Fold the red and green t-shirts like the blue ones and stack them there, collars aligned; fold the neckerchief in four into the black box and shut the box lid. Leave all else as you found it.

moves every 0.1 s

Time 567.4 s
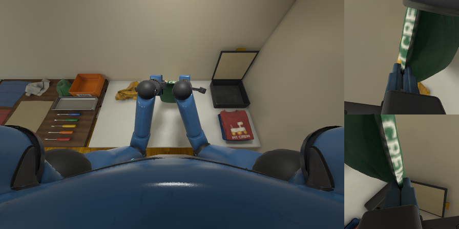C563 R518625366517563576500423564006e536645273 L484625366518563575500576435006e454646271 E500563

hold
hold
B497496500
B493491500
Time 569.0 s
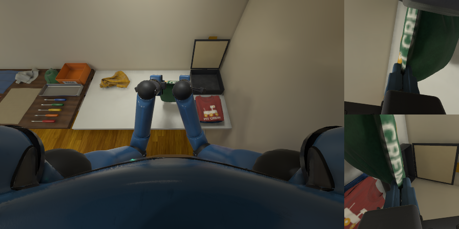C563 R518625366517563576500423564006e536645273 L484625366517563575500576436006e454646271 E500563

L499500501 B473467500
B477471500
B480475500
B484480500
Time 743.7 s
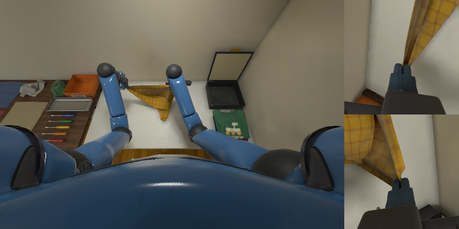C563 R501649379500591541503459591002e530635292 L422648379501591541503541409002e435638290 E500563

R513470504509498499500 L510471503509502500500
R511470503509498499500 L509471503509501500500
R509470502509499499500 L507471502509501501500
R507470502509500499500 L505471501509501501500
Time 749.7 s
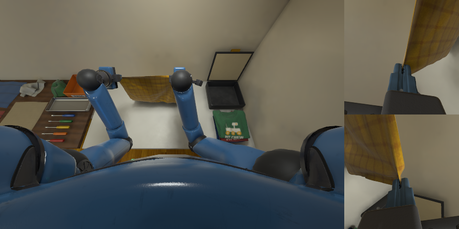C563 R506615365500567574499426567002e531640282 L426615365501567574501574433002e436643281 E500563

R501510479499501500500 L500510479
R501511479 L500510479499500500500
R500513480498500500500 L500512479498500500500
R500514480497500500500 L500515480497500500500
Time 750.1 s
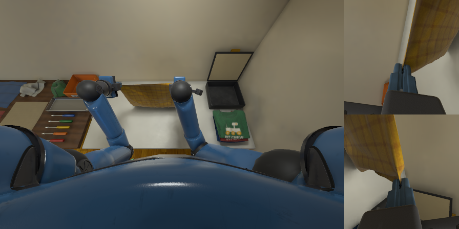C563 R506621356500569573500427569002e533644274 L426621356501569572501572431002e437646272 E500563

R500517479497500500500 L499518480497500500500
R500519479496500500500 L499519479496500500500
R500520479495500500500 L500520478495500500500
R500522479495500500500 L500521479495500501500
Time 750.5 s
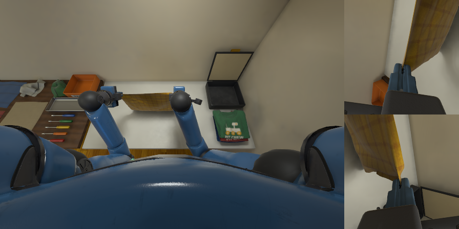C563 R506630346500573568500432573002e537647266 L426629346501573568501568427002e440649261 E500563

R500523480495500500500 L500522480495500501500
R500522481494500500500 L500522481494500500500
R501522482494500500500 L500522483494500500500
R500521484494500500500 L500521484494500500500
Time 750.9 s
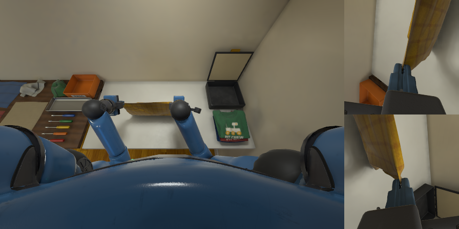C563 R506640338500578562500438578002e542649258 L426639338501579561500561421002e443650250 E500563

R500521485493500500500 L500521484494500500500
R500523485493500500500 L500523485493500500500
R500523486493500501500 L500523486493500500500
R500522487493500500500 L500522487493500500500
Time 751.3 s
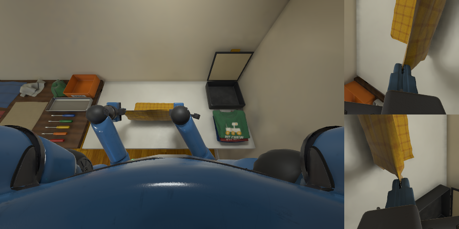C563 R506648332500584555500445584002e546650253 L426648332501584554500554416002e446650243 E500563

R500517490494500500500 L500517490494500501500
R500511493495500500500 L500511493495500501500
R500505497 L500506497
hold
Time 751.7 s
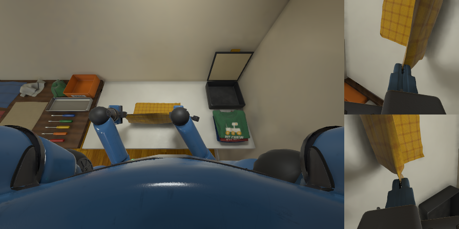C563 R506654329500587549500451587002e548650252 L426654329501588548500548412002e447650240 E500563

R500500500
hold
hold
hold
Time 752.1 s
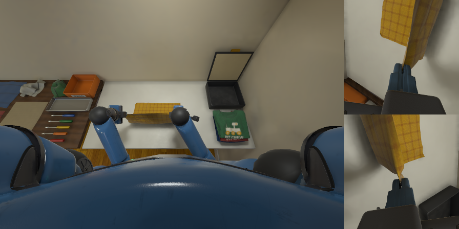C563 R506654329500587549500451587002e548650252 L426654329501588548500548412002e446650240 E500563

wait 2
R501503501499500500500 L500502501499500500500
R501506502497500500500 L501506502497500500500
R501511504496500500500 L501511504496500500500
R502514506494500500500 L501514506495500500500
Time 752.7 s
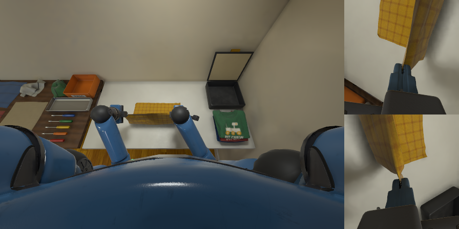C563 R506657330500589546500454589002e547650252 L426656330501589545500545411002e446650242 E500563

R502515507493500500500 L501516507494500500500
R501515508493500500500 L501516508493500500500
R501516510494500500500 L500515509493500500500
R500515511494499500500 L500515511493500500500
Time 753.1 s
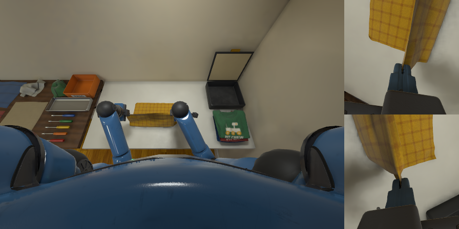C563 R507664334500593536500464593002e546649256 L427664334501593536500536407002e444650247 E500563

R500514513493500500500 L500515513493500500500
R500514516493500500500 L500514516493500500500
R500515517493500500500 L500515517493500500500
R500515518492500500500 L500515518492500500500
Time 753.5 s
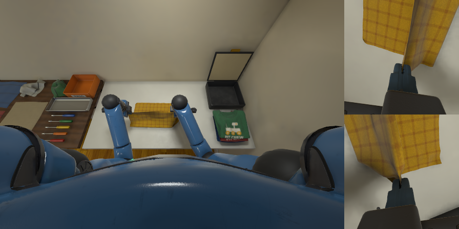C563 R507671341500597526500474597002e543648263 L427670341501597526500526403002e442650256 E500563

R500515518492500500500 L501515518492500500500
R500515517493500500500 L500515517493500500500
R501515517493500500500 L500515516492500501500
R501515517492500501500 L500515516492500501500
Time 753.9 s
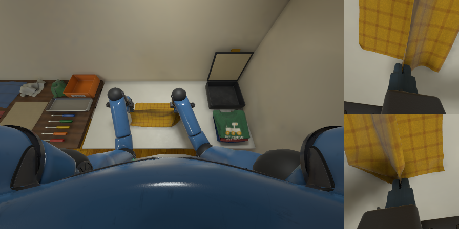C563 R507678348500599514500486599002e540645272 L427677348501599513500513401002e440648267 E500563

R500516517491500501500 L501516517492500500500
R500516517492500500500 L500516517492500500500
R500515517492500500500 L500515517492500500500
R500514515492500500500 L500514516492500500500
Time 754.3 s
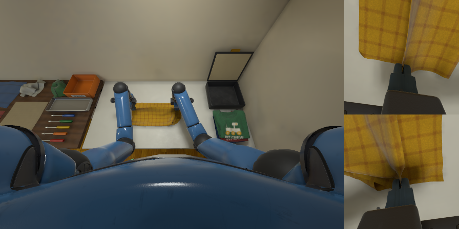C563 R507685356500600500500500600002e537641283 L427685356501600500500500400002e439644279 E500563

R500512513493500500500 L500513514493500500500
R500511512494500500500 L500511512494500500500
R500510511495500500500 L500509510494500500500
R500508509495500500500 L500508509495500500500
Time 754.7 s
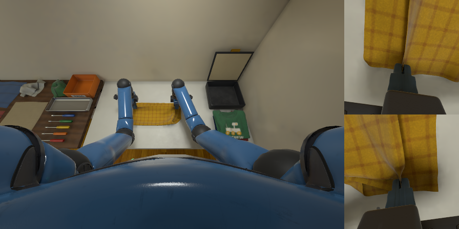C563 R507690362500600490500510600002e535635293 L427690362501599489500489401002e438639289 E500563

R500507508495500500500 L500508508496500500500
R500506507496500500500 L500507507496500500500
R500505505497500500500 L501504505497500500500
R500503503 L501502503
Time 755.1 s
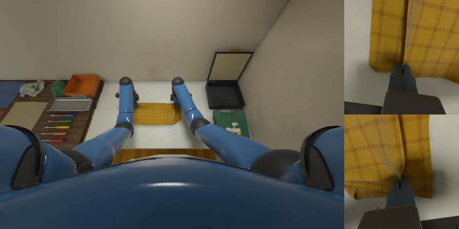C563 R507694365500599483500517599002e533631299 L427693365501599483500483401002e438635295 E500563

L500501501499500501500
R500499500500500500500
hold
hold
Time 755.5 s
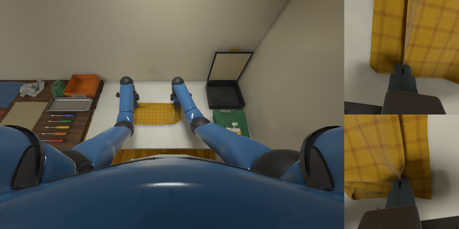C563 R507694365500599483500517599002e533630300 L427694365501598482500482402002e438635296 E500563

hold
R501500500 L501500500
R503501500 L502501501
R503501501 L503501501
R503501501500500500510 L502500502500500500507
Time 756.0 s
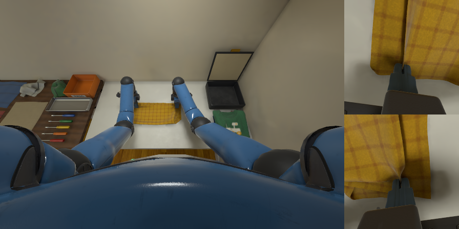C563 R507694366500599483500517599002e534630300 L428694366501598482500482402002e438635297 E500563

R502500502500500500507 L501500503
R501500503500500500513 L500500503500500500513
R500500504 L500501503
R500500504500500500510 L500501503500500500515
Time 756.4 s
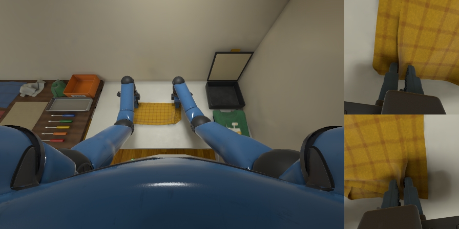C563 R508694367500599483500517599017e534629301 L428694367501598482500482402021e438634298 E500563

R500500504 L500500504
R500500504 L500499505
R500499506 L500499506
R500499507 L500499506
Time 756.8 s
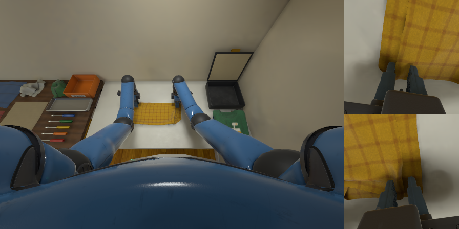C563 R508694370500599483500517599022e533627304 L428694369501598482500482402022e438632300 E500563

R500498506 L500498506
R500497505500500500503 L500496506501500500503
R500494504 L500494504
R500491503500500500505 L500492503500500500504
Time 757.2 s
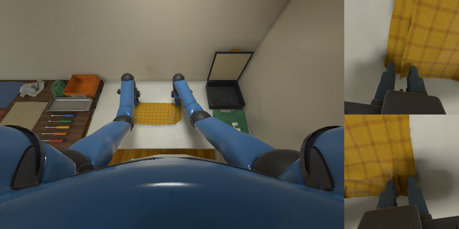C563 R508693372500599483500517599022e533625306 L428692372501599483500483401026e438630302 E500563

R500487502 L500488503
R500486502 L500486502
R500486502 L500486502
R500487502500500500503 L500486500500500500504
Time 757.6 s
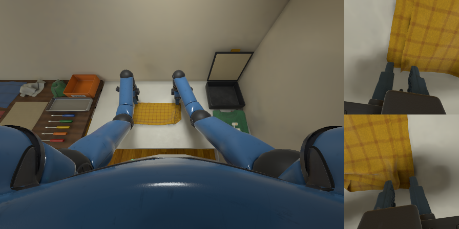C563 R508687373500599483500517599030e533624307 L428687373501599483500483401030e437629303 E500563

R498489502501497500500 L502488497502497500500
R495492502503494500500 L504490493504494499500
R494494502503493500500 L505492490505492499500
R494495501503492500503 L506494488505490500500
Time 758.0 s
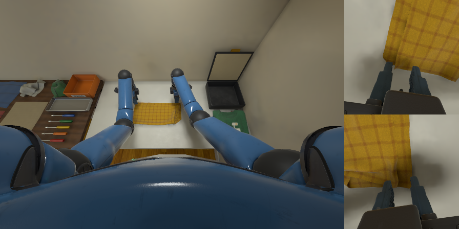C563 R506684374501599486493514599030e532624306 L429683370502599488508488401030e438633298 E500563

R493496502504492501500 L506495489505490500500
R493497502504492501500 L506495489505490500504
R492497501504491501500 L507496488505489500500
R491497501504489500500 L508496487506488499500
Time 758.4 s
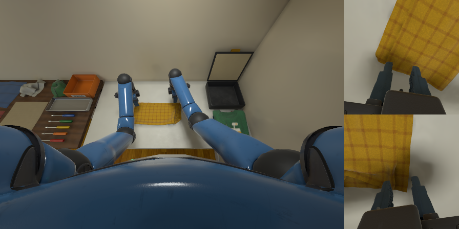C563 R502682374501600493477507597033e530626304 L433680364504600498526497403032e439639289 E500563

R491497502505489500500 L508496486506487499500
R491496502505489501503 L509496485506487499500
R490497501504488501500 L509496486506487500500
R490498501504488500505 L509497487506487500503
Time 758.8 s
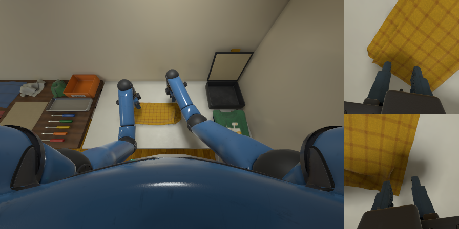C563 R498681375501600500460500592035e529627302 L437679358503600509545506411037e441644279 E500563

R490499501504488500500 L509497487506487499500
R490498501504488500500 L509497486505487499500
R491498501504489500500 L509498487504488499500
R491499501503490500500 L509499489504489499500
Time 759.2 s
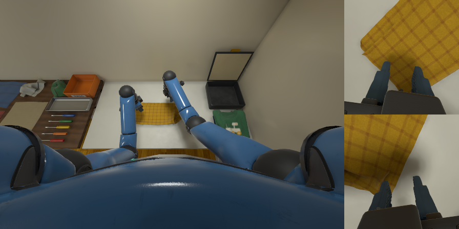C563 R494680376501600506445495583038e527628300 L441678353502598517561512422037e443647269 E500563

R491499501503490500500 L509499490503489499500
R491499501503489500503 L509499490503489499503
R491500500502489500500 L509499491502489498500
R491500500502490499500 L509500491502490498504
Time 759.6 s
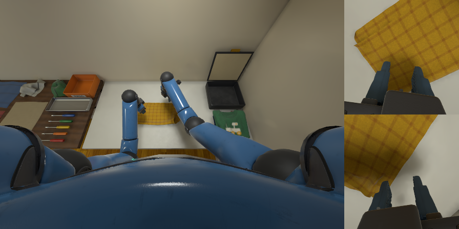C563 R490680376500600510432493573038e526628299 L445677349501598522574514434037e444649262 E500563

R491500500502490499500 L510501492502490498500
R490500500502490499505 L510501492501490498500
R490501500502489499500 L511501492501490497500
R490502500502488498500 L512502492502490497500
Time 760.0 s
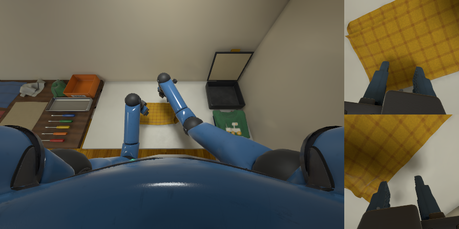C563 R485681376500599512420492560043e524628299 L449678345501597524584512447041e445650257 E500563

R490502500502488498500 L512503492502490497500
R489501500502488498500 L512502492502489497503
R489502500502488498500 L512502492502489497500
R489502500502488498500 L512503492502490496500
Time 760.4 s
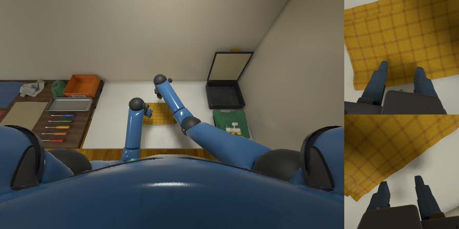C563 R481682376501599516410494544043e521627298 L455679342501596527592510462044e445650252 E500563

R489502500502488498503 L513503492502490496500
R489502500502488498500 L513503493502490497500
R490503500502489498500 L512504493502490497500
R490502500502489498500 L511503494502491497500
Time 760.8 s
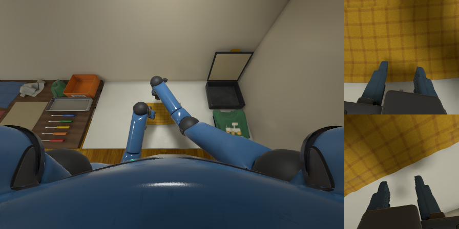C563 R476683376501598518404496527043e519626298 L460681338501595531597506477044e445650247 E500563

R490502500501489498500 L511503493502491497503
R490502500502490499505 L512503493502491497504
R489503499502488498500 L513504493502490496500
R488504499502486498500 L514504492503489496503
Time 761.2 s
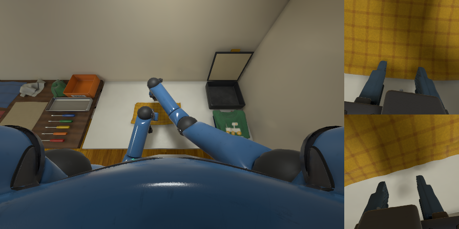C563 R471684376500598521400498509048e517625298 L466682335501594534600502492050e444650243 E500563

R490502500502489498500 L512503494502491497500
R494502500501493499500 L508502496501495498500
L503501498501498499500
R499500500501499500503
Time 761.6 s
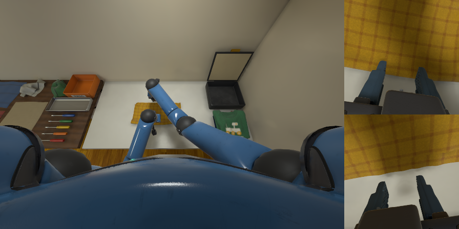C563 R469685376500597522400500500048e515624298 L469683334501593536600499499050e443650240 E500563

hold
hold
hold
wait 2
R501502500 L501502500
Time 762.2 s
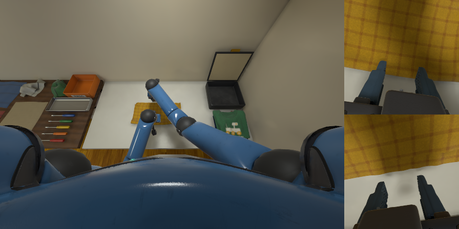C563 R469685376500597523400500499051e515625298 L469683334501593536600499499050e442650240 E500563

R501504500 L501505501
R501507501 L500509501
R500510501 L500512501
R501512500 L501514501
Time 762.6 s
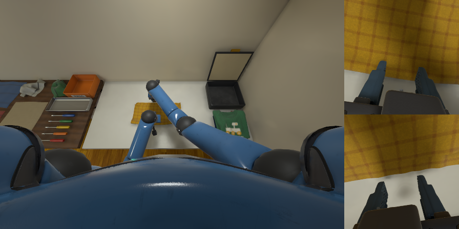C563 R469688376500597523400500500051e515624298 L469687334501593536600499499050e442650240 E500563

R501512500 L501514502
R501512501 L501513501
R500510501 L500511500
R500508500 L500509500
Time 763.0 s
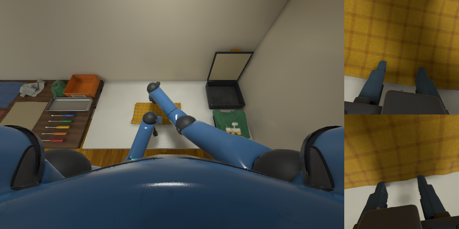C563 R469694377500597523400500500051e515623299 L469693335501593536600499499050e442650239 E500563

R500507499 L500507500
R500507500 L500506500
R500506500 L500506500
R500504500 L500504500
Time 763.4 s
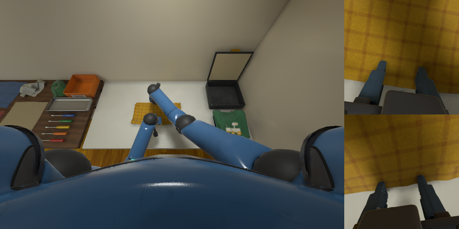C563 R469696377500597523400500500051e515623299 L469696335501593536600499499050e442650239 E500563

R500503500500500500497 L500503500
R500503500499500500509
hold
hold
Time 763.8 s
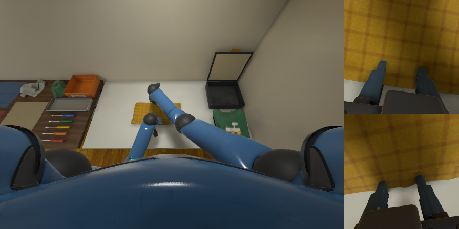C563 R469697377500597523400500500050e514622300 L469696336501593536600500499050e442650240 E500563

R501503500500500500493 L500503500499499499493
hold
hold
L500503499500500500504
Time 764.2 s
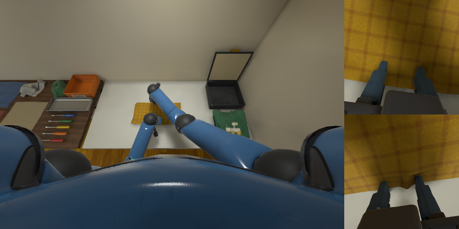C563 R469697377500597523400500500043e514622300 L469696336501593536600499500046e442650240 E500563

hold
hold
R500503500500500500495 L500503500499500499495
hold
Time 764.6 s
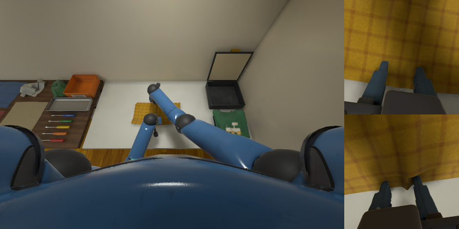C563 R469697377500597523400500500038e514622300 L469696336501593536600499500044e442650240 E500563

L500503500499500499494
hold
hold
R501503500500500500494 L501503500500500500494
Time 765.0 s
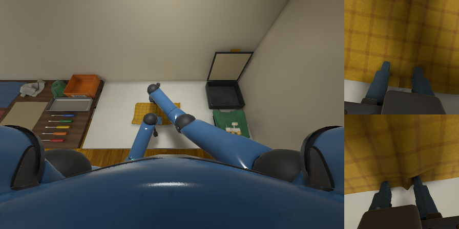C563 R469697377500597523400500500038e514622300 L469696336501593536600499500038e442650240 E500563

hold
hold
L500503500
R500503499499500500494 L500503500499500499494
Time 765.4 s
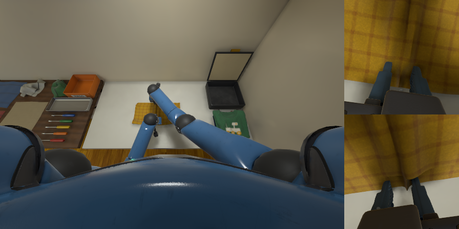C563 R469697377500597523400500500027e514622300 L469696336501593536600499500027e442650240 E500563

hold
hold
hold
R501503500500500500494 L500503500500500500494
hold
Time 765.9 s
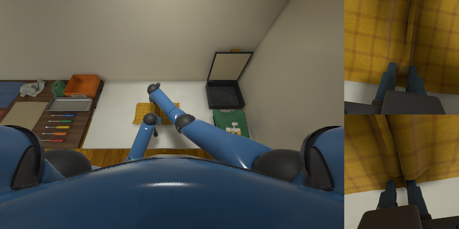C563 R469697377500597523400500499021e514622300 L469696336501593536600499500021e442650240 E500563

hold
R500503500500500500495 L500503500499500500495
hold
hold
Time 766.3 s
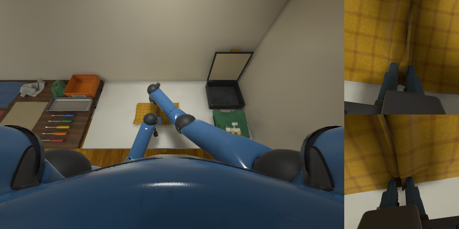C563 R469697377500597523400500499016e514622300 L469696336501593536600499500016e442650240 E500563

R501503500500500500494 L500503500500500500493
hold
hold
R501503500499500500496 L500503500499500500497
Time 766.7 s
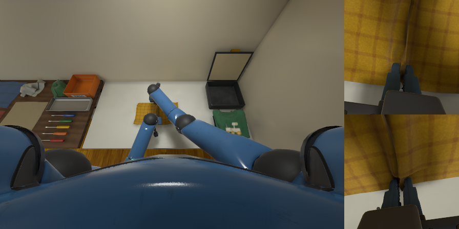C563 R469697377500597523400500499011e514622300 L469696336501593536600499500010e442650240 E500563

hold
R500503500500500500504 L500503499499500500503
hold
hold
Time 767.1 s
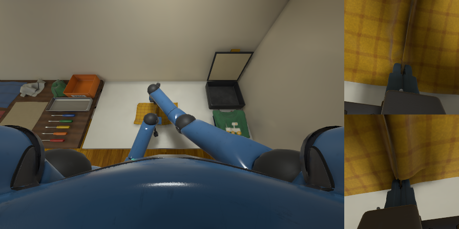C563 R469697377499597523400500500006e514622300 L469696336501593536600500500005e442650240 E500563

R501503500500500500495 L499503500500500499495
hold
hold
hold
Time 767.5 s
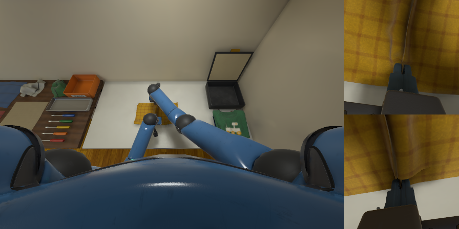C563 R469697377499597523400499500002e514622300 L469696336501593537600499500003e442650239 E500563

L500503499
hold
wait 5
R501501500 L499501499
R501498500 L499498499
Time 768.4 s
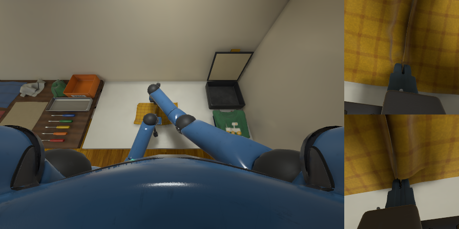C563 R469696377499597523400500500002e515623300 L469696335501593536600499500002e442650239 E500563

R500492500 L500492499
R500486501 L500487500
R500483500 L500484500
R500482500 L500482500
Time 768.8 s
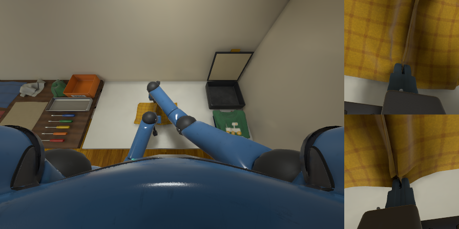C563 R469691377499597523400500499002e515624298 L469691335501593536600499500002e442650240 E500563

R500481500 L500482500
R500481500 L500482500
R500483500 L500484500
R500485500 L500486499
